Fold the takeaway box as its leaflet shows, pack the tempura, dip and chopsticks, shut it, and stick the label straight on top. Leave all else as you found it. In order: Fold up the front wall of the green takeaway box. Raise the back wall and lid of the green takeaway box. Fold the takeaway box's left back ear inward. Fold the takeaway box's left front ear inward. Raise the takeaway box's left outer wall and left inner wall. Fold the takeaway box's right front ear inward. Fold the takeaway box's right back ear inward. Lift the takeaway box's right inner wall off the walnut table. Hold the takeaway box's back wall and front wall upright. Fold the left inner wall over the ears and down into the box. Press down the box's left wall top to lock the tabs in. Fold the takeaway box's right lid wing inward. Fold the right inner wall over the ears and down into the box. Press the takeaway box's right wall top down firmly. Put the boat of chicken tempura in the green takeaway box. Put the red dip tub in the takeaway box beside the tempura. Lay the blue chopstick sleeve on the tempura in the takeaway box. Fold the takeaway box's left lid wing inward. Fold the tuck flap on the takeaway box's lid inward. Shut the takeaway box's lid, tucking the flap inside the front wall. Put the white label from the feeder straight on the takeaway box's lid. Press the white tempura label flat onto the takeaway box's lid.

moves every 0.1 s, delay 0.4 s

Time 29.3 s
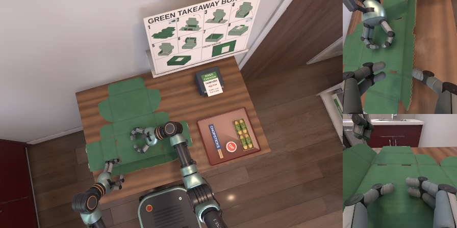C577 R450782278414546477472496596022t500481629i512518630m488522632e528742219 L439768246536579549526542413050t500531634i512464637m488464637e443755151

R501519494 L502531489t500510502
Rm500503506 L500526497
Rm500502505
L499503502
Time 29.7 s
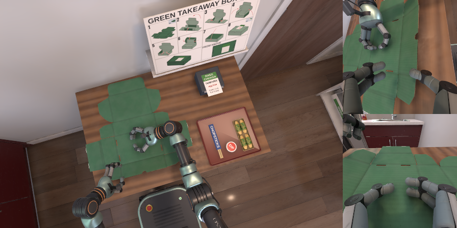C577 R450782278414546477472496596021t500481629i512518630m488520631e527742219 L441769241536579550527542413047t500528634i512464637m488464637e446755144

Lt500501500
Rm500502505
hold
L499500501
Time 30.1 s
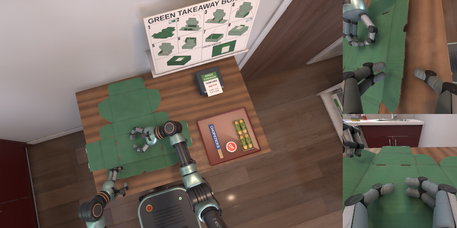C577 R450782279414546477472496596021t500481630i512518630m488519631e527742220 L442779237536579550527542413057t500537636i512464637m488464637e447755137

hold
L500499500
Rm500501505
L499501501
hold
L498501503
L495501510500501499500
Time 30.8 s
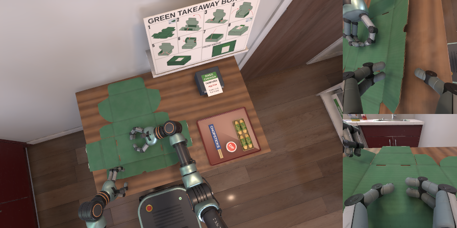C577 R449782279414546477472496596020t500481630i512518630m488519631e527742220 L442778237536579550527543414058t500538636i512464637m488464637e447755137

L492502517500502499500
Rm500500505 L492502518500502500500
L496499514
L498493510
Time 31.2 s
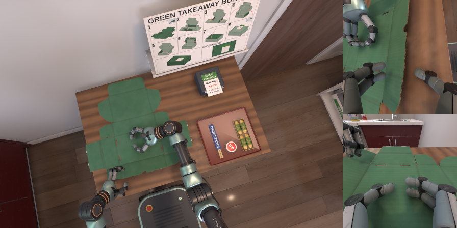C577 R449782279414546477472496596020t500481630i512518630m488519631e527742220 L442779238536579550527542413058t500538636i512464637m488464637e447755137

L499488507
Rm500501505 L499485508
L498483511t500499500
L498484514
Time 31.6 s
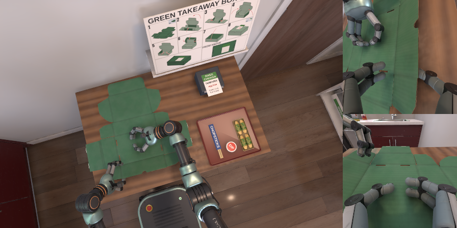C577 R449782279414546477472496596020t500481630i512518630m488518631e527742220 L439778244537579549525542413058t500538636i512464637m488464637e442756143

L497486516
L497489517t500497499
L496491520t500495499
L496494522
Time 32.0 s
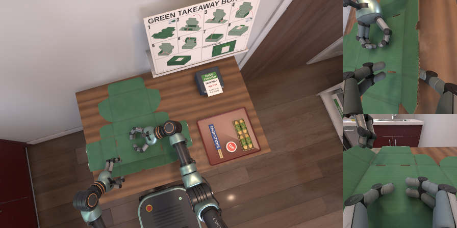C577 R449782279414546477472496596020t500481630i512518630m488518631e527742220 L439772248537579549525543413060t500540637i512464637m488464637e441756149

L496497522t500493498
L496500522t500493499
L496504521t500493499
L496506519
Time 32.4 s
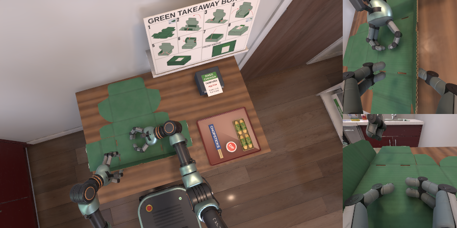C577 R449782279414546477472496596020t500481630i512518630m488519631e527742220 L437768255537579549524542413061t500541637i512464637m488464637e439755157

L496508517t500494499
L497506512t500494499
Rm500500504
hold
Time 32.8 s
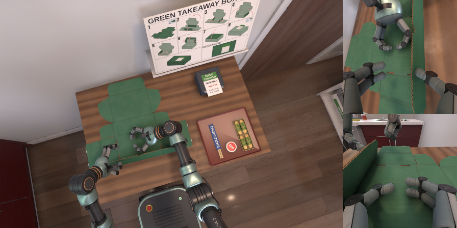C577 R449782279414546477472496596020t500481630i512518630m488519631e527742220 L436768263538579549524542413059t500539636i512464637m488464637e437753165

Rt500499500
L499500501
L501488493501501502500
Rt500499500 L502476485502503503500t500494500
R503519492 L499473489504506504500t500496500
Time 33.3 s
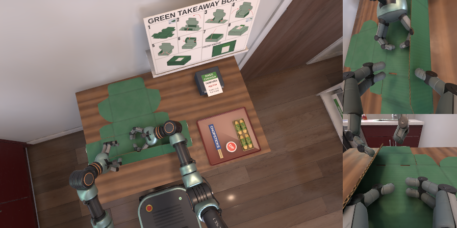C577 R449782279414546476471495596019t500482629i512518630m488519630e527742220 L435770266538579548525542412058t500539636i512464637m488464637e436753168

L495478501505509505500t500498500
Rm500500505 L490486512506511506500t500503500
L487494518506511507500t500505500
L485498521506511508500
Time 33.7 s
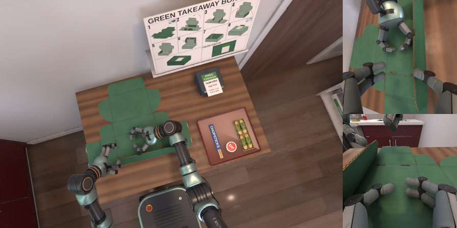C577 R449782279414546476471496596020t500481629i512518630m488519630e527742220 L436763262537579549521544413054t500534636i512464637m488464637e437753167

L486500521505511508500
Rm500500505 L486501522505511509500
L486501522506511509500
L486501522506511509500
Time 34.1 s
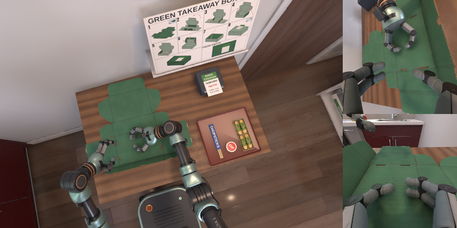C577 R449782279414546477471496596021t500480629i512518630m488519630e527742220 L432757267537578550502553415055t500536636i512464637m488464637e432751172

L486501522505511509500
L486504526505511509500
L487507530505510510500
L487510533504509510500
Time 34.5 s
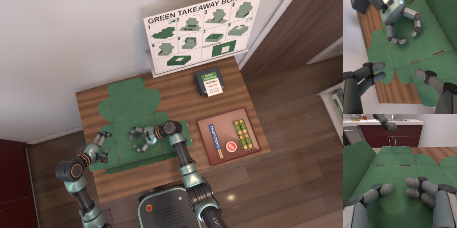C577 R449782279414546477471496596021t500480629i512518630m488519630e527742220 L426757277535579551481559422057t500537636i512464637m488464637e426748179

L488512537503510511500
L488513537503510511500
L488512537504509511500
L488513537504509511500
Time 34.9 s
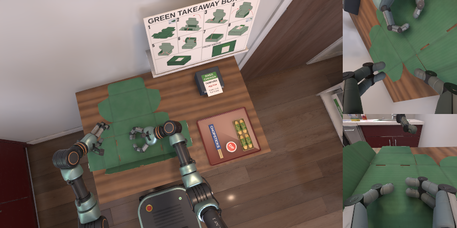C577 R449782279414546477472496596021t500480629i512518630m488519630e527742220 L420760289532580551460560431057t500537636i512464637m488464637e423743187

L488513538504509512500
L489512533503508510500
L491512528502507509500
L492513522503505507500
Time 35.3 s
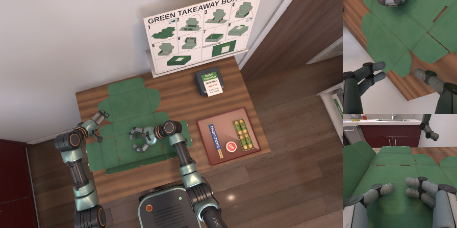C577 R449782279414546477471496596021t500480629i512518630m488519630e527742219 L415765304527582550441555441057t500537636i512464637m488464637e421734199

L495515516504503506500
L496518509504501505500
L499519504504499503500
L500515500503498501500
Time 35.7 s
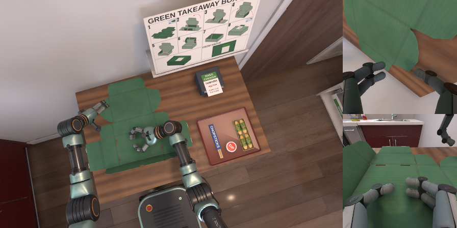C577 R449782279414546477471496596021t500480629i512518630m488519630e527742219 L410770318521584551427548451057t500537636i512464637m488464637e419719211

L500508499
hold
Rm500500506
hold
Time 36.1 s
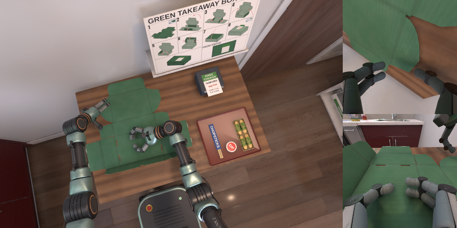C577 R449782279414546477471496596021t500480629i512518630m488519630e527742219 L409778321516582555424546454057t500537636i512464637m488464637e418714214

hold
hold
L500501499
Rm500500505
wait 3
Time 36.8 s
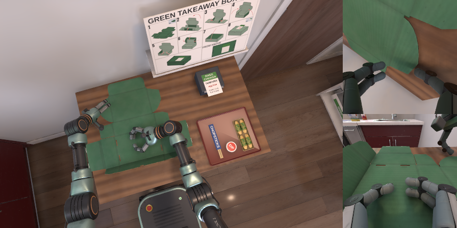C577 R449782279414546477471496596021t500480629i512518630m488518631e527742219 L409779321516581556424547454057t500537636i512464637m488464637e419715213

L500502500
hold
L499502500
L499502500
L499502500
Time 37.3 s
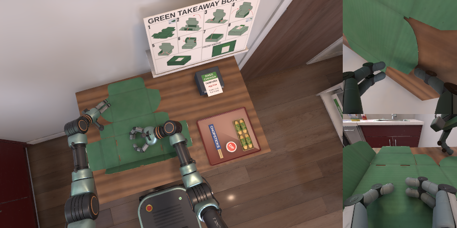C577 R449782279414546477471496596021t500480629i512518630m488518631e527742219 L409779321516581556424547454057t500537636i512464637m488464637e419716213

L500502500
Rm500500504
hold
hold
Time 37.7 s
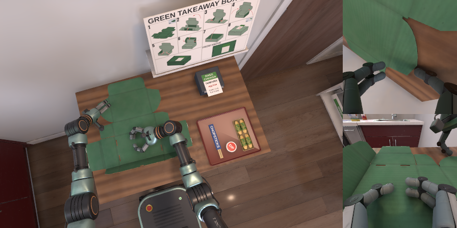C577 R449782279414546477471496596021t500480629i512518630m488518631e527742219 L409780321516581556424547454057t500537636i512464637m488464637e419715213

hold
L500501500
L500502500
L500503500
Lt500501501
L500503500500500500500t500502501
hold
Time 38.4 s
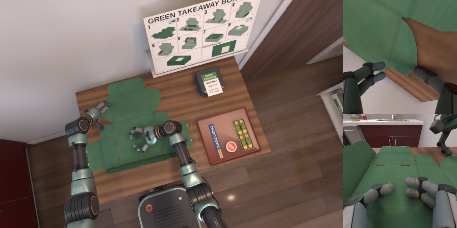C577 R449782279414546477471496596021t500480629i512518630m488518630e527742219 L409780321516581556424547454057t500537635i512464637m488464637e419715213

Lt500503501
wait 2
L504502501501500498500t500503502
L508501501502500497500t500504502
L510502501
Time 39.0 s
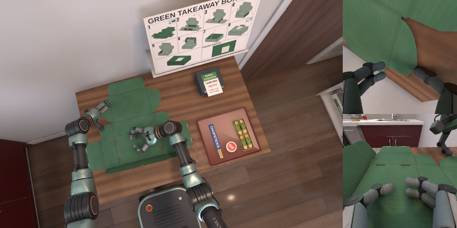C577 R449782279414546477471496596021t500480629i512518630m488519630e527742219 L409780321515581556424546454056t500537635i512464637m488464637e419715213

L511503502
L510503501500501499500t500499501
L509502501
Rm500499505 L509498500t500494500
L509494501t500493499
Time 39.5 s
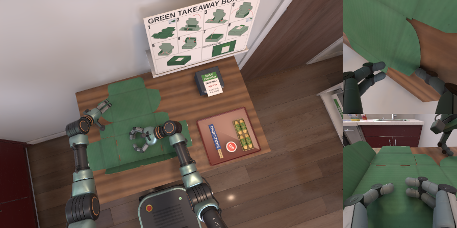C577 R449782279414546477471496596021t500480629i512518630m488519630e527742220 L411779322516580558425548455060t500541637i512464637m488464637e419717212

L509489502t500491498
Rm500501506 L511486502t500489497
Rm500503506 L512487502t500488497
L512488503t500488497
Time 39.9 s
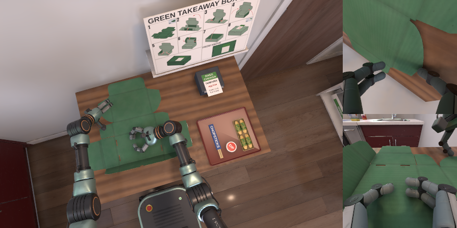C577 R449782279415546477471496596020t500480629i512518630m488518630e527742219 L412778322516580557424548456064t500545638i512464637m488464637e421718212

Rm500505507 L512489503t500488497
Rm500506507 L510491502
Rm500506507 L501495500t500490498
Rm500507507 L489501498t500493499
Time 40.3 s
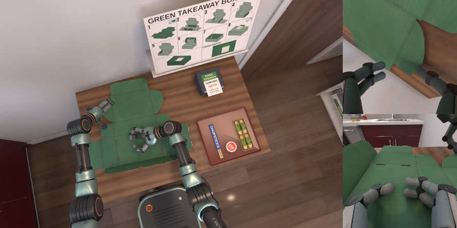C577 R449782278415546476471496596019t500480629i512518630m488515629e527742219 L415773322517580558424548456062t500542637i512464637m488464637e422719212

Rm500507507 L480510497t500501501
Rm500508507 L480520496t500506502
Rm500508508 L487524497t500507502
Rm500509508 L495522499
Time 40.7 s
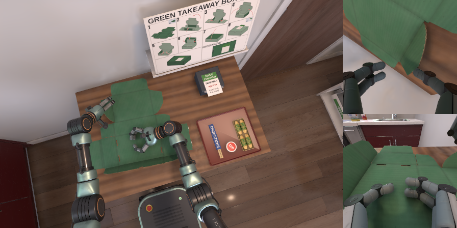C577 R449782278415546476471496596019t500480629i512518630m488516629e527742219 L417769322517580558425548456053t500533634i512464637m488464637e423719212

L499514501
Rm500510508
hold
Rm500511508
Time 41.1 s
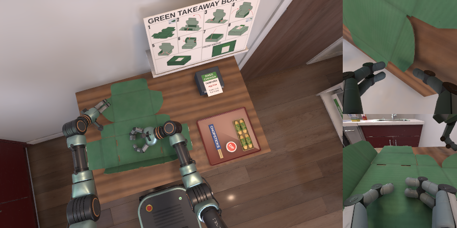C577 R449782278415546476471496596019t500480629i512518630m488516629e527742219 L410776321518580558425549456055t500536636i512464637m488464637e419719211

hold
Rm500511508
Rm500512509
L500502502
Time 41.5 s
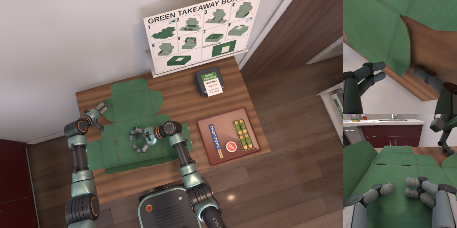C577 R449782278415546476471496596020t500480629i512518630m488516629e527742219 L410779321518580558425549456057t500538636i512464637m488464637e419717212

hold
Rm500513509
hold
Rm500514509
L499501500 B500501499
R502519495496499498500 L498501499500499500500 B500503497
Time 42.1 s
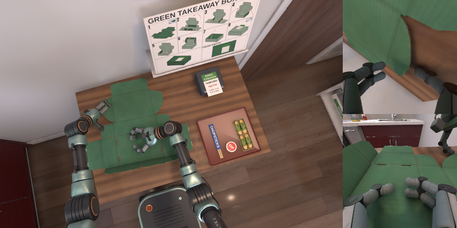C577 R449782278415546476471496596020t500480629i512518630m488517630e527742219 L410779321518580558425549456057t500538636i512464637m488464637e419717212

R502519494497498498500m500514509 L497501498500498500500 B501506493
R502519493497498498500 L496501496500498499500 B502509490
R502519493496498498500m500515509 L496502495500498500500 B502512488
R503519494496497498500 L495502495500497500500 B502513487
R503519493496497498500m500515510 L496501494500497500500 B503514485
R502519493497497498500 L495501494499497500500 B503513485
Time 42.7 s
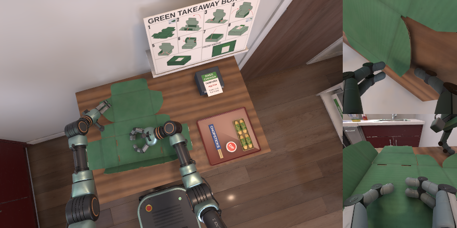C577 R450782278415546476471496596020t500480629i512518630m488518630e527742219 L410779321517580558425549455057t500538636i512464637m488464637e418719212

R502519494497497498500 L496502496499497500500 B502512487
R503519494 L498502496 B502511489
R503519494496498498500m500516510 L498501497500499500500 B501508491
Rm500517510 L498501499 B501505494
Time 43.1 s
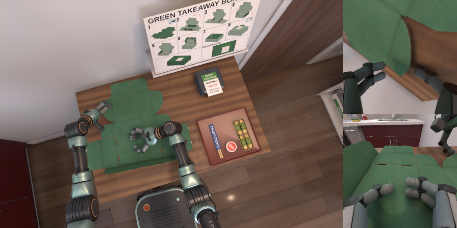C577 R450782278415546476471497596020t500480629i512518630m488518630e524741218 L410779321517579558425549455057t500538636i512464637m488464637e416724210

hold
hold
R503516496 L501501501499501500500
R503506496m500518510 L502501500496504499500
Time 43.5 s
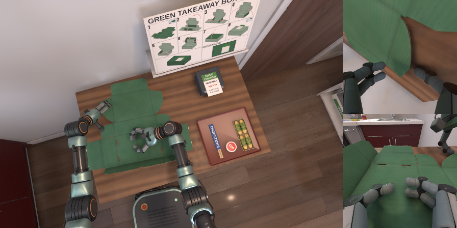C577 R450782278415547476472496596020t500480629i512518630m488517630e521741217 L410779321518580558425549456057t500538636i512464637m488464637e414728210

R504497495496501499500t500504500i500496500m500504506 L503502500493507499500
R511495492497505503500t500505500i500495500m500494500 L505501499492509499500
R521496488498509506500t500505500m500489496 L506500496492508499500
R528496484498510507500t500504500i500495500m500489495 L505499494495505499500
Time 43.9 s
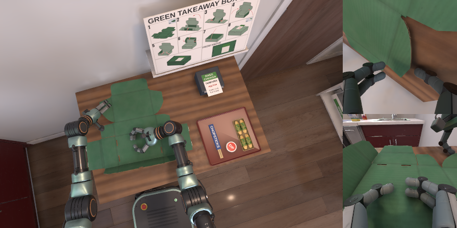C577 R450782278415547476471497596020t500480629i512518630m488517630e521741217 L410779321518580558425549456057t500538636i512464637m488464637e414728210

R527497484498510507500
R521501488499508505500t500502500 Lt500501500
R514505493499505504500t500499499m500498498
R507509496499503502500t500503497i500496498m500495497
